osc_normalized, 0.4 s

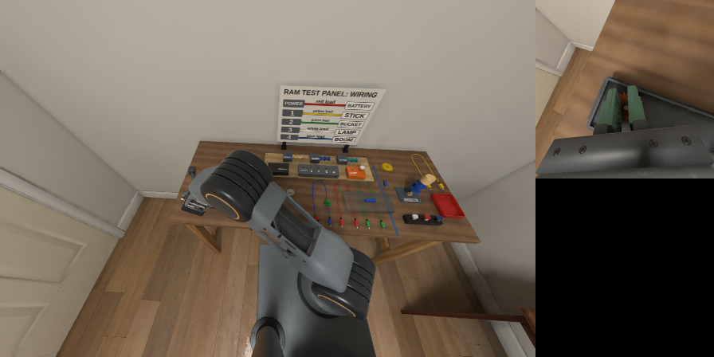R 404 466 71, 66 32 -68, 43 -90 -1, 13. Base. Camera 12 167 724, 58 0 -82, 1 -100 0

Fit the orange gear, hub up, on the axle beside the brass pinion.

[0.000, 0.001, -0.023, 0.000, 0.000, 0.000, 0.99, 0.000, 0.000, 0.000]
